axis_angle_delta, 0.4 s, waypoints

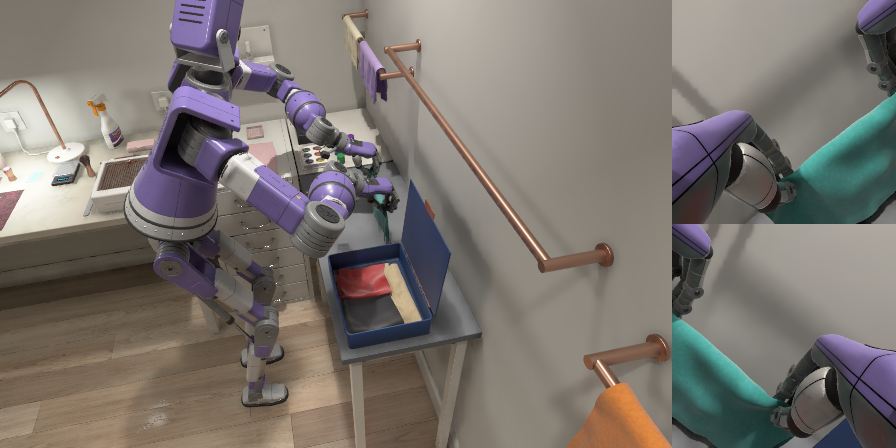R 492 -71 864, 27 4 -96, 95 15 28, 0, tips 15 38 124, 21 53 126, 4 53 126, -12 55 121. L 493 100 863, 27 -5 -96, -95 15 -28, 0, tips 15 -40 124, 21 -54 125, 4 -51 125, -13 -47 122. Base. Camera 217 -1143 1757, 9 75 -65, 98 -17 -6

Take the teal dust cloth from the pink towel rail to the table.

right position: -10.4 0.0 -8.4; rotation: 0.17 -0.98 0.01 15.0; gripper: 0.0; thumb: 0.1 0.9 -0.3; index: -0.1 -0.5 -0.1; middle: 0.1 -0.3 -0.1; ring: 0.0 0.0 0.0
left position: -10.4 0.0 -8.3; rotation: -0.16 -0.99 -0.01 14.7; thumb: 0.0 -0.6 -0.2; index: 0.0 0.5 -0.2; middle: 0.0 0.2 -0.1; ring: 0.0 0.0 0.0
base: 0.0 0.0 0.0
